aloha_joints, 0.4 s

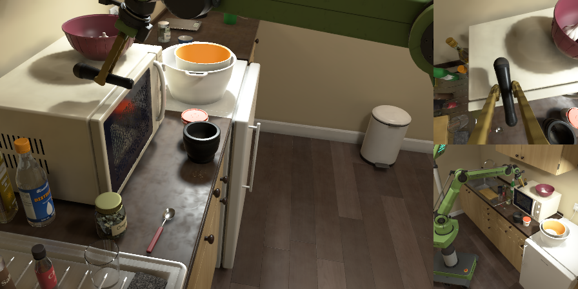R joints -30 33 89 8 61 -18, 867 504 1234, 35 35 -87, 71 -70 0, 26. Torso joints 213. Camera 0 809 1648, 66 -50 -56, -58 -82 5
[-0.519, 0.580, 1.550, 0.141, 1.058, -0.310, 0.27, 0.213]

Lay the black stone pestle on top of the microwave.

[-0.542, 0.761, 1.441, 0.121, 1.085, -0.280, 0.01, 0.213]
